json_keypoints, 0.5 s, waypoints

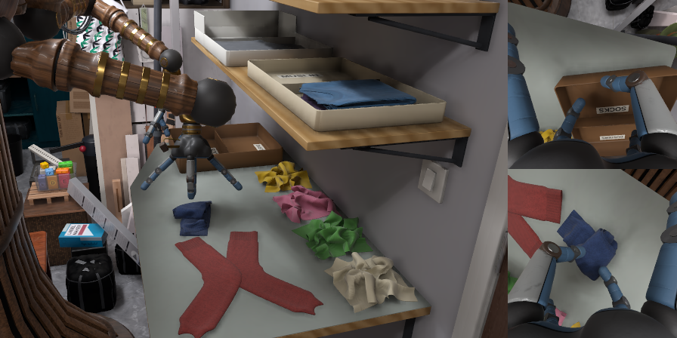R 494 47 881, -6 -32 -94, 15 93 -33, 44, tips 0 -31 179, 146 0 157, 0 32 179, -146 0 158. L 470 460 924, 0 0 -100, -68 74 0, 50, tips 0 35 179, 146 0 158, 0 -35 179, -146 0 157. Camera 379 -1275 1552, 21 89 -41, 98 -22 3
{"right": {"points": [501.0, 86.0, 994.0, 489.5, 17.5, 891.1, 499.0, 76.9, 870.2], "thumb": [0.0, -31.3, 179.0], "index": [145.7, 0.0, 157.5], "middle": [-0.2, 31.9, 178.9], "ring": [-146.1, 0.0, 157.5]}, "left": {"points": [469.6, 459.8, 1043.6, 446.1, 485.5, 923.6, 493.4, 434.2, 923.7], "thumb": [0.0, 34.9, 178.7], "index": [145.8, 0.0, 157.6], "middle": [0.0, -34.6, 178.6], "ring": [-146.3, 0.0, 157.2]}}

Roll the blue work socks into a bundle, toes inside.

{"right": {"points": [502.4, 105.1, 988.2, 489.7, 26.0, 893.3, 498.8, 82.8, 866.1], "thumb": [0.0, -31.4, 178.9], "index": [145.8, 0.0, 157.4], "middle": [-0.2, 32.0, 178.8], "ring": [-146.2, 0.0, 157.8]}, "left": {"points": [469.5, 459.9, 1043.7, 446.0, 485.5, 923.6, 493.4, 434.1, 923.7], "index": [145.7, 0.0, 158.3], "ring": [-146.3, 0.0, 157.3]}}
